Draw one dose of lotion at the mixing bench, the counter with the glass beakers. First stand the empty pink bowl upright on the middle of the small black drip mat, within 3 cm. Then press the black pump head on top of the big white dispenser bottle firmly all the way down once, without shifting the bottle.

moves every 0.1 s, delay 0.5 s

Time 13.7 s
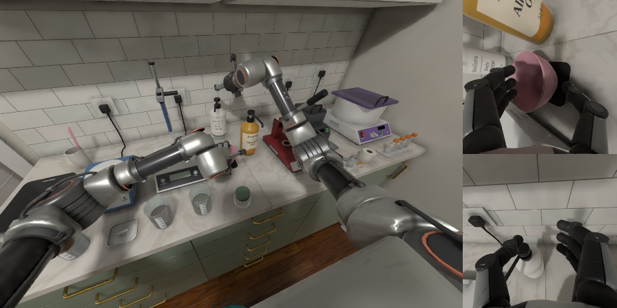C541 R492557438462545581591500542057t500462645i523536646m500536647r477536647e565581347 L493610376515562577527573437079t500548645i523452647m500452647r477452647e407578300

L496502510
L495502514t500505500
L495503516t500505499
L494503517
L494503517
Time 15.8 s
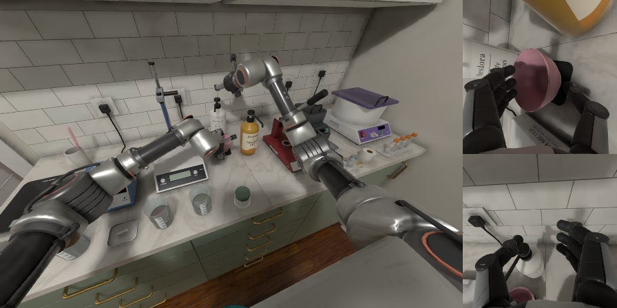C541 R492557438462545581591500542057t500462645i523536646m500536647r477536647e565581347 L485610397515562577527573437080t500550645i523452647m500452647r477452647e411575302

R500514499 L485489485495492501500t500511498
R500518500 L483492488495492501500t500500499
R500518500 L485496491496494501500t500496501
R500515500 L491498495497496500500t500495501
R500511500 L497499498499499500500
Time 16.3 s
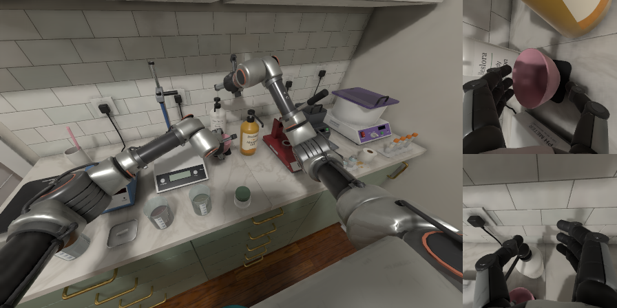C541 R492558438462545581591500542057t500462645i523536646m500536647r477536647e565582346 L485608394512563577529572437098t500560645i523444647m500444647r477444647e409573301

R500511500 L500499500
R500513500
R500514501
R500515501
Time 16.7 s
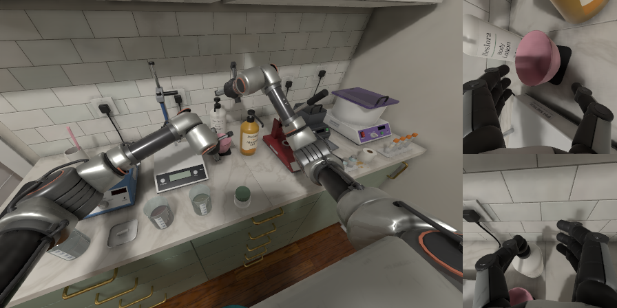C541 R492565438463545581591500542057t500462645i523536646m500536647r477536647e566585345 L478605390504567574534569436103t500563644i523443647m500443647r477443647e406571301

R500513501499500498500
hold
hold
hold
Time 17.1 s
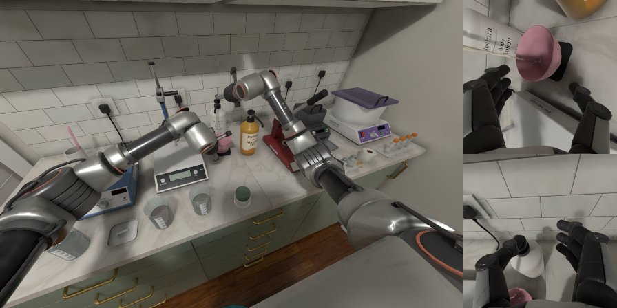C541 R492568438462544581591501542056t500463645i523536646m500536647r477536647e567587344 L478605389503568573535568435100t500560645i523442647m500442647r477442647e406571301

hold
L500502503
hold
hold
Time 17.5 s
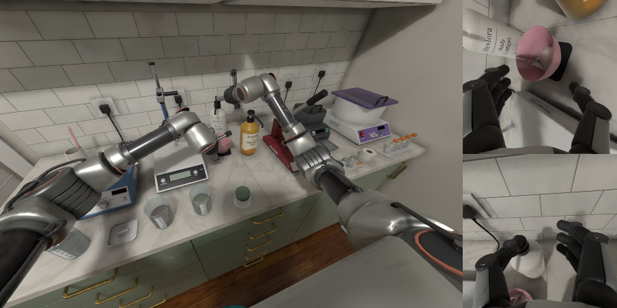C541 R492569438462543582591502541056t500463645i523536646m500536647r477536647e568589344 L478605389503568573535568435100t500560645i523442647m500442647r477442647e406571302

hold
Rt500499501 L500501502
hold
hold
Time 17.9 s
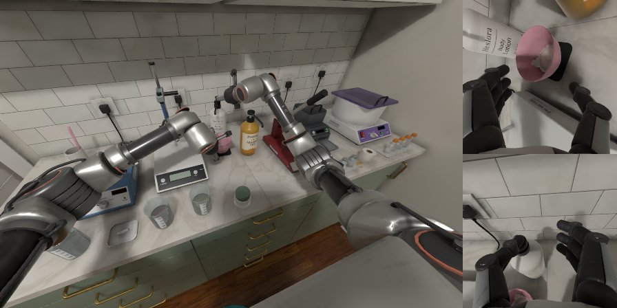C541 R492569438462543582591502541056t500463645i523536646m500536647r477536647e568589344 L478605390503568573535568435100t500560645i523442647m500442647r477442647e406571302

hold
R500503502t500498500
R500495502t500495500i500502500m500502500r500502500
R500486501t500489500i500508500m500508500r500508500e494490505
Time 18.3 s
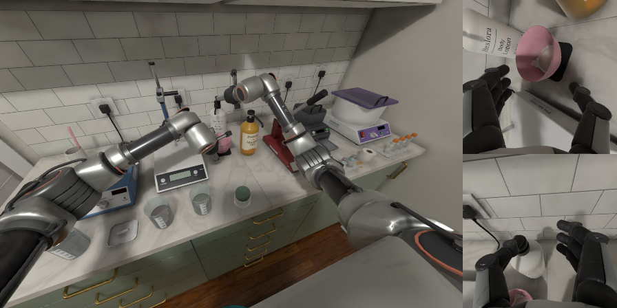C541 R492569438462543582591502541056t500463645i523536646m500536647r477536647e568589344 L478605390503568573535568435100t500560645i523442647m500442647r477442647e406571302

R500478498t500481499i500513500m500513500r500513500 L500501502
R499472485t500478499i500517500m500517500r500517500 L498502506
R500470469t500487499 L496502511
R501476458t500495500 L495504516
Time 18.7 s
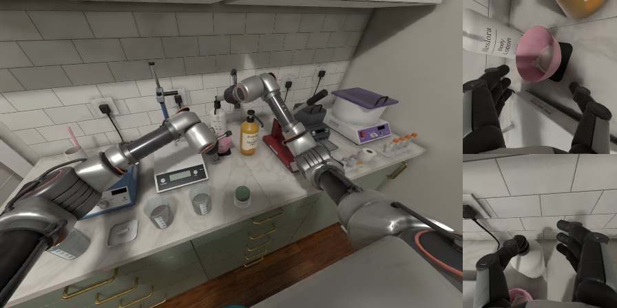C541 R492569438462544581591502541056t500463645i523536646m500536647r477536647e567588344 L478605390503568573535568435100t500560645i523442647m500442647r477442647e406571302

R502482452e507501499 L494505518
R506484452t500501500e509502498 L495506516
R513484454e512497499 L497507511
R526483462498500499500e521496498 L499507506
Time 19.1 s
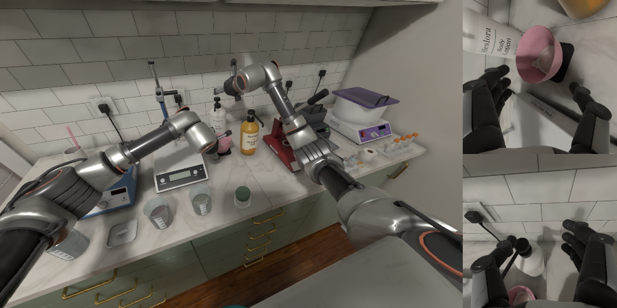C541 R492558433463545581591500542089t500444645i523551647m500551647r477551647e567582346 L477605391503568573535568435100t500560645i523442647m500442647r477442647e407570301

R537483472e526493497 L500506502
R544485487e530493495 L501507499
R544488498e530495494 L502506495
R536492502 L503505491
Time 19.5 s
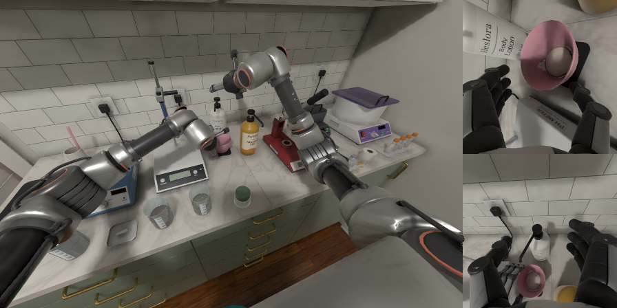C541 R494549412463545581591500542095t500443645i523555646m500555647r477555647e572583345 L475608399503568573535568435100t500560645i523442647m500442647r477442647e410571302

R524494502 L505504486t500506499
R512496501 L506503483t500509499e496506497
L505502482t500511499e496507497
L505502484t500508499
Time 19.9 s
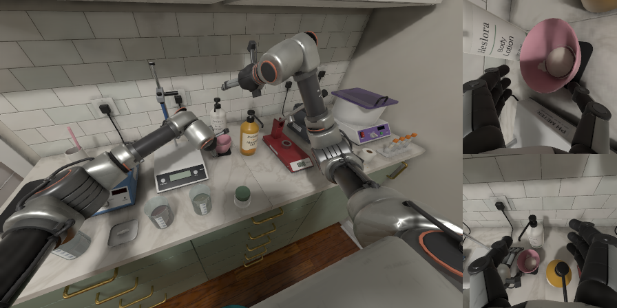C541 R508543403463546581591500542094t500443645i523555646m500555647r477555647e581581344 L475609399504568573535567435097t500557645i523442647m500442647r477442647e410571303

L505502485
L504502486t500507499
L504502489t500508498
L502502493t500509498
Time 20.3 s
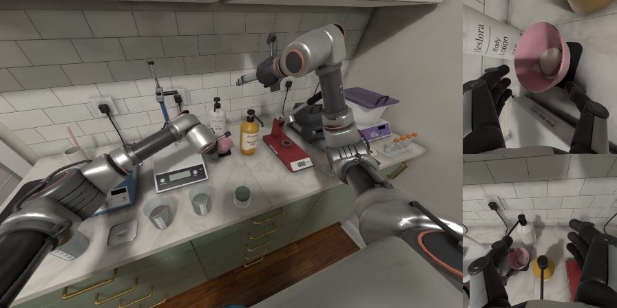C541 R519540403463546580591500542095t500443645i523555646m500555647r477555647e589579342 L477609393504568573535568435095t500555646i523442647m500442647r477442647e408573301

Lt500509498
Lt500509498
Lt500510498
L501501499
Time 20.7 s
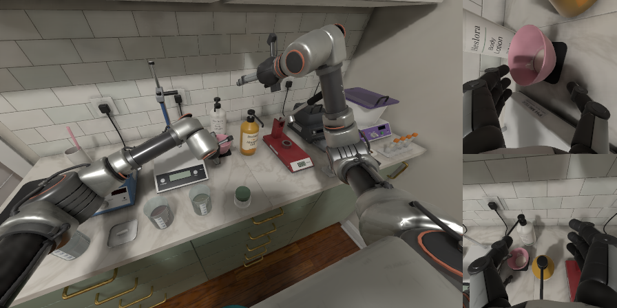C541 R519540403463547580591500542095t500443645i523555646m500555647r477555647e589579342 L479609386504568573535568436096t500556646i523442647m500442647r477442647e406574300

L501495495t500510498
L500487490500499499500t500510498
L496482485501494495500t500504499
L492481482502489491500t500493501i500502500m500502500r500502500
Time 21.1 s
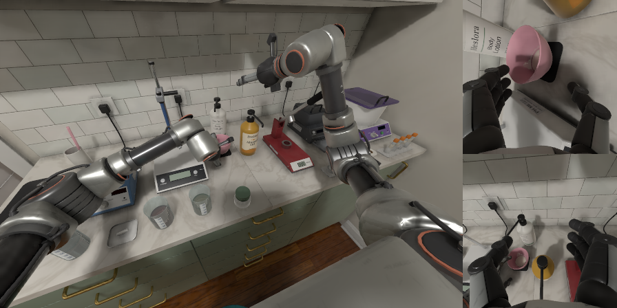C541 R519540403463547580591500542095t500443645i523555646m500555647r477555647e589579342 L480609385503568573535568435097t500557645i523442647m500442647r477442647e406574300

L488485482502487489500t500485502i500507500m500507500r500507500
L486488483502486489500t500484502i500511500m500511500r500511500
L486490483502486488500t500488501i500511500m500511500r500511500
R499501499 L486491484502486488500t500493500i500511500m500511500r500511500
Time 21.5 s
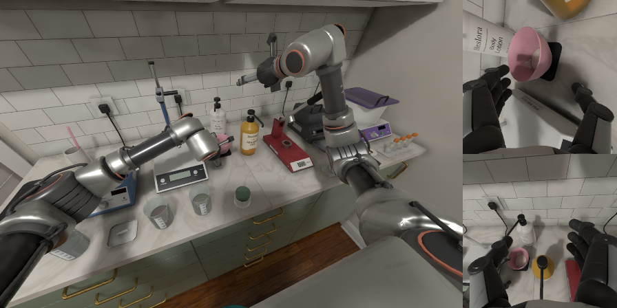C541 R519540403463547580591500542095t500443645i523555646m500555647r477555647e589579342 L480606383503568573536568436105t500565644i523442647m500442647r477442647e405573300

R494503494 L486492485502486488500t500495500i500510500m500510500r500510500e492511493
R487507488t500497500i500503500m500502500r500502500 L486491485502485488500t500494500i500505500m500505500r500505500e493509494
R478514481t500492500i500508500m500508500r500508500 L486491484502485489500t500492500i500504500m500504500r500504500e490497496
R471520475t500492500r500508500e495503501 L487491484502486489500t500496500i500500499m500500499r500500499e488485498
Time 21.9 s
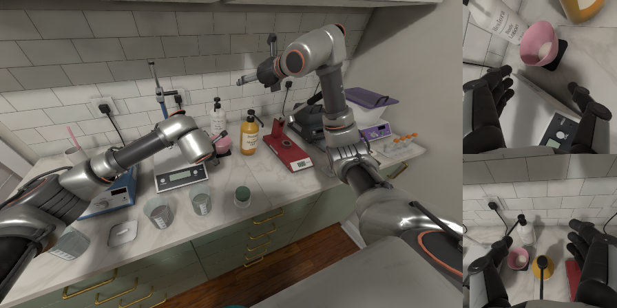C541 R519540403463547580591500542095t500443645i523555646m500555647r477555647e589579342 L475599375500565576557562446089t500555645i523449647m500449647r477449647e399573298

R468526472i500505500e494504501 L486491484502486488500t500495499i500506499m500506499r500506499e487479497
R467530471499500500500e492504501 L486490482502486488500t500499500i500502500m500502500r500502500e486477497
R468533472497502499500e493495504 L485490481502486489500e487479497
R471535474495505498500e492485507 L485490481502488490500t500487499i500505500m500505500r500505500e487482496
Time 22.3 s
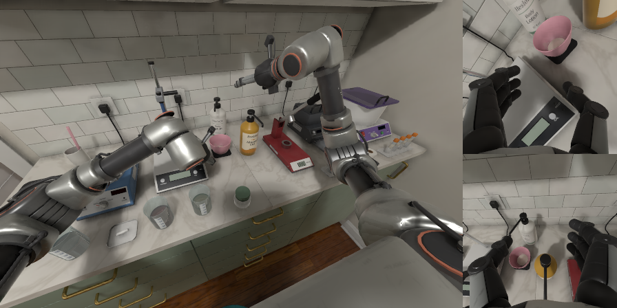C541 R515542399463546581591500542097t500442645i523557646m500556647r477556647e587581342 L468594367495563577580549466069t500547645i523460647m500460647r477460647e393576294

R475540478493507498500e490483508 L485491483501493494500t500498500i500499500m500499500r500499500e486481494
R480544482492508498500e490485507 L486493486t500495499i500501500m500501500r500501500e485480493
R488548488491508497500e494487505 L492496493t500502500i500497500m500497500r500497500e491487497
R495551495491508497500e499487504 L498499498
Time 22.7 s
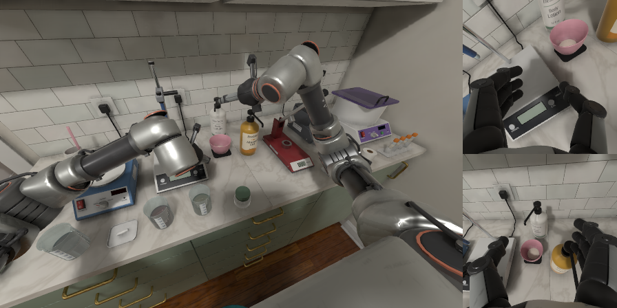C541 R503552388464547581591500541110t500436645i523563647m500563647r477563647e585582342 L462591361490562578592536483061t500542645i523464646m500464646r477464646e388570293

R498550503491508498500e499489503 L501501500
R498545509492507498500e497495502
R497533511495505499500e496503500
R498522510497503499500
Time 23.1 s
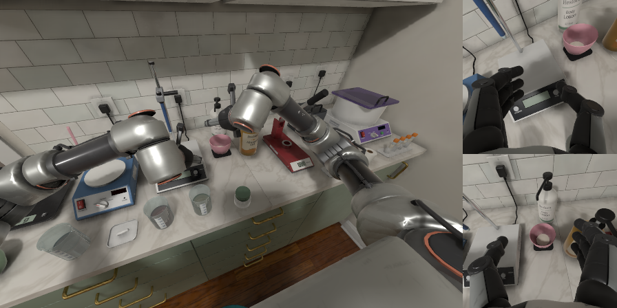C541 R492570378473554580595501531110t500435645i523563647m500563647r477563647e581576345 L456587353487561578596527495055t500538645i523465647m500465647r477465647e382561291

R499511505 L500500500
R500502502499500500500
R500499500
hold
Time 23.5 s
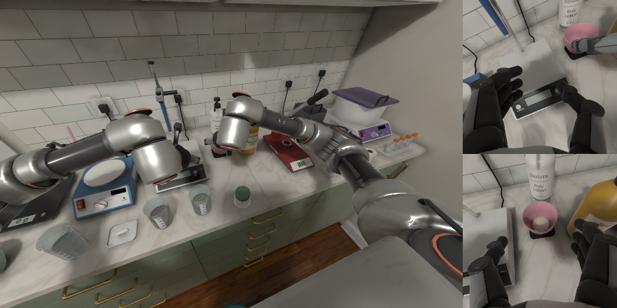C541 R490592378485565575598500519111t500435645i523563647m500563647r477563647e579572347 L455586352487561578596527495058t500538645i523463646m500463646r477463646e381560290

hold
hold
L500500499
L500499499
